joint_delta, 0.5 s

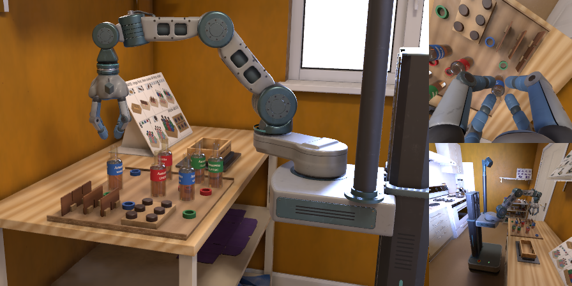R joints 27 -50 32 69 -1 79 39, 627 105 1003, -1 0 -100, 96 -26 -1, 31, tips 0 -25 158, 25 0 158, 0 25 158, -25 0 158. Torso joints 570. Base. Camera -69 1365 1331, 29 -93 -25, -95 -30 1

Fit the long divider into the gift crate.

R350622649368508475726499i500500500m500500500r500500500 B500500500
